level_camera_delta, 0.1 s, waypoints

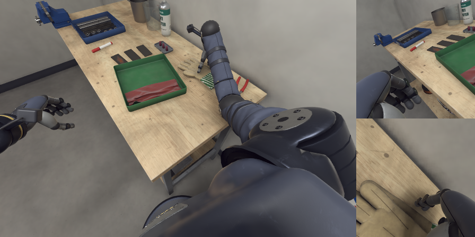R 141 499 669, -17 98 -13, 61 21 76, 96, tips 15 -12 123, 24 105 125, 6 107 125, -10 40 66, -21 39 60. L -326 368 257, 20 92 33, 36 24 -90, 36, tips 15 -21 124, 21 -73 126, 4 -73 125, -13 -73 122, -28 -75 109. Camera 527, 0 82 57, 100 0 0

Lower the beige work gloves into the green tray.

R499502499501500499500t501501501i500502499m501499500r500500501l500500500 L500500500500500500501t500500500i500499500m500499500r500500500
